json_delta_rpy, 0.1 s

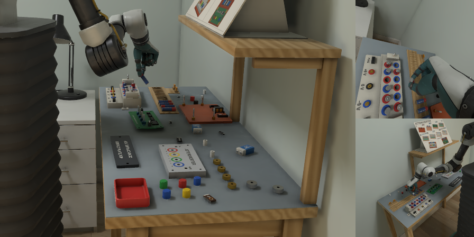R 419 -353 107, 0 5 -100, 96 -26 -1, 2, tips 15 35 125, 16 59 125, 7 45 63, -10 41 57, -21 41 51. Base. Camera -1236 -644 474, 95 9 -31, 10 -99 4

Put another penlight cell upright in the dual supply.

{"arm": {"position": {"x": 0.7, "y": 12.1, "z": 2.7}, "rotation": {"roll": 6.9, "pitch": -2.7, "yaw": -5.6}, "grip": 0.00, "ring": {"ring_x": -0.9, "ring_y": 1.4, "ring_z": -1.2}, "little": {"little_x": -0.3, "little_y": 1.0, "little_z": -0.8}}}
